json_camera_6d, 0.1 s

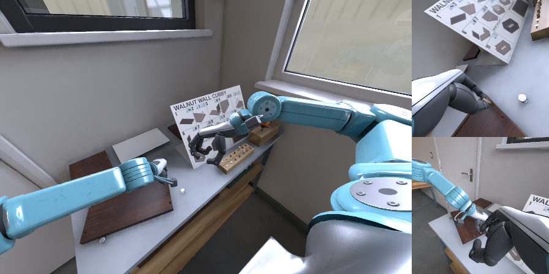R -9 74 399, -29 95 13, -87 -32 39, 11, tips 18 28 106, 18 66 108, 6 43 74. L -165 170 546, 1 76 66, 9 65 -75, 0, tips 15 -39 124, 18 -57 125, 7 -44 66. Base. Head -35 39. Camera 1301, 0 -78 -63
{"right": {"position": [-0.009, 0.074, 0.399], "rotation": [-0.409, 0.001, -0.913, -0.866, -0.317, 0.388], "gripper": 0.011, "thumb": [0.018, 0.028, 0.106], "index": [0.018, 0.066, 0.108], "middle": [0.006, 0.043, 0.074]}, "left": {"position": [-0.165, 0.170, 0.546], "rotation": [0.996, -0.066, 0.065, 0.092, 0.652, -0.753], "gripper": 0.000, "thumb": [0.015, -0.039, 0.124], "index": [0.018, -0.057, 0.125], "middle": [0.007, -0.044, 0.066]}, "base": [0.000, 0.000, 0.000], "head": [-0.613, 0.684]}

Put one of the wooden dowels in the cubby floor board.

{"right": {"position": [-0.009, 0.074, 0.399], "rotation": [-0.409, 0.001, -0.913, -0.866, -0.316, 0.388], "gripper": 0.011, "thumb": [0.018, 0.028, 0.106], "index": [0.018, 0.066, 0.108], "middle": [0.006, 0.044, 0.074]}, "left": {"position": [-0.166, 0.173, 0.548], "rotation": [0.996, -0.065, 0.067, 0.094, 0.651, -0.753], "gripper": 0.000, "thumb": [0.015, -0.045, 0.123], "index": [0.018, -0.052, 0.124], "middle": [0.007, -0.044, 0.065]}, "base": [0.000, 0.000, 0.000], "head": [-0.612, 0.685]}
